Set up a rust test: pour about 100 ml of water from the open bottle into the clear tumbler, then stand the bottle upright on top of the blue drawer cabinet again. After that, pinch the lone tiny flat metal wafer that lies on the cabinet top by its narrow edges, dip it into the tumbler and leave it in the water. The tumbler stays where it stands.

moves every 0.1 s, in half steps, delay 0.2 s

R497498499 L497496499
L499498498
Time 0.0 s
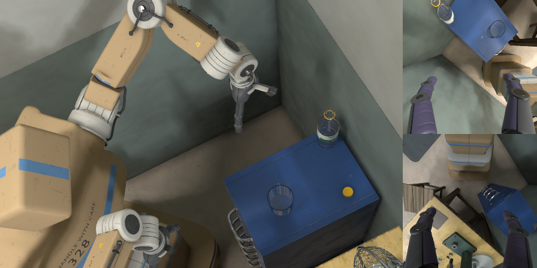C566 R416871327500600500535500594126t500426646i500574647e392786279 L472864424500600500465500406126t500575646i500426647e424781450

L501500497496498498500
L508506497491496494500
L517510494485494491500
L525516491480490487500
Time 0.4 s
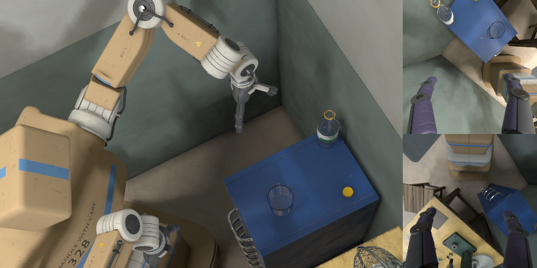C566 R416871327500600500535500594126t500426646i500574647e392786279 L473864424501600498466498406126t500575646i500426647e424781450

L533518489473486484500e490536541
L540520485467482481500e486544549
L548518479460476478500e483558556
R496498498 L555516475453470473500e481574559
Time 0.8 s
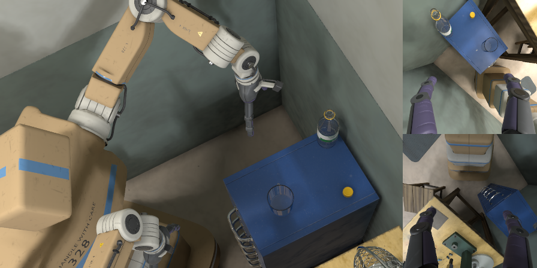C566 R416871327500600500535500594126t500426646i500574647e392786279 L479869422511598482473486405126t500575646i500426647e423787457

L560510472447466472500e476588560
L565504471440460472500e474602556
L567494475434454473500e470614550
L568486481427448475500
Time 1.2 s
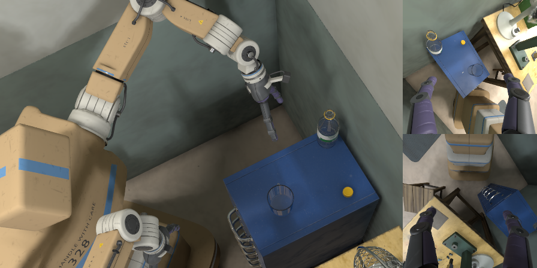C566 R416871327500600500535500594126t500426646i500574647e392786279 L493872416534583455489456411126t500575646i500426647e419801469

L567478486422444478500
L563472498417440481500
L558472513411438485500e465642496
L547476527407436490500e466642479
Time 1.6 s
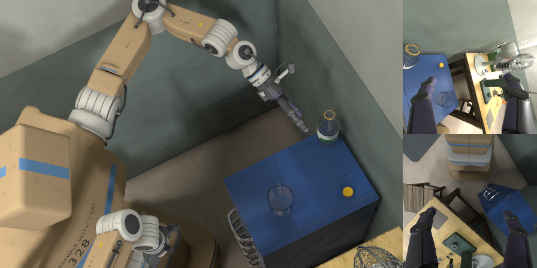C566 R416871327500600500535500594126t500426646i500574647e392786279 L508868412565547440507418444126t500575646i500426647e412826477

L536486539405436496500e467640462
L523500545403438499500e468638445
L511516545402440502500e473628430
L500534542406444504500e475616419
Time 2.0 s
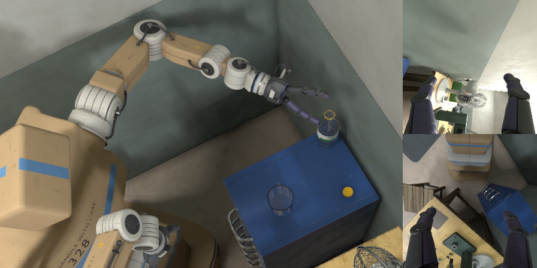C566 R416871327500600500535500594126t500426646i500574647e392786279 L519864419591507459514402514126t500575646i500426647e405854474

L490550537408448508500e478604408
L480562529412450510500e479592402
L474566514422456511500e483574402
L471570502432462512500e487560404
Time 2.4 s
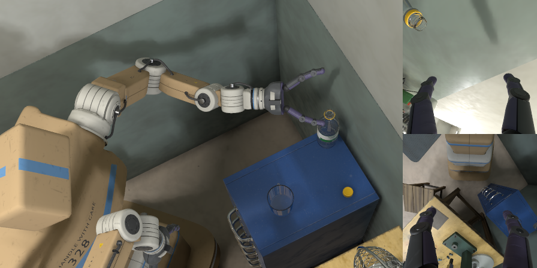C566 R416871327500600500535500594126t500426646i500574647e392786279 L520872429600498497501434575126t500575646i500426647e399878459

L469570491440466514500e489550408
L467566485450470515500e493538417
L467558478456476513500e494528426
L471548476462480512500e496520437
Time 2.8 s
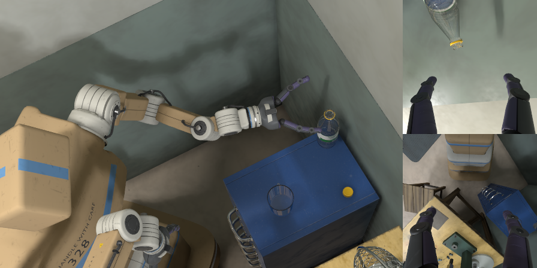C566 R416872327500600500535500594126t500426646i500574647e393786279 L514888430597512521483475595126t500575646i500426647e395891440

L477536479472486508500
L484524482481490507500
L489512490489494505500
L494502494
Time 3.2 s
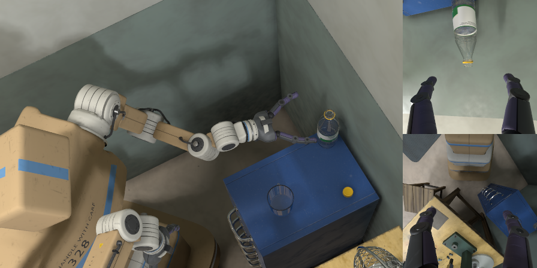C566 R416871327500600500535500594126t500426646i500574647e392786279 L508898426593525528472497596126t500575646i500426647e393895428

hold
hold
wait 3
L497492499
hold
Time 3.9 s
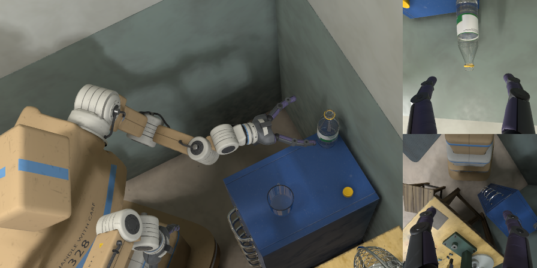C566 R416871327500600500535500594126t500426646i500574647e392786280 L508900425592528529470500595126t500575646i500426647e393896425

hold
hold
L500508500t500491500i500510500
L508526502t500488500i500512500
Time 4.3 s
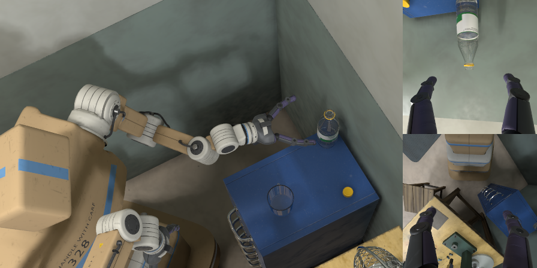C566 R416871327500600500535500594126t500426646i500574647e392786279 L508899425592527529470500595126t500575646i500426647e393896425

L517550504t500489500i500511500
L523570507t500492500i500511500
L529582508t500494500i500511500
L534590509t500495500i500504500
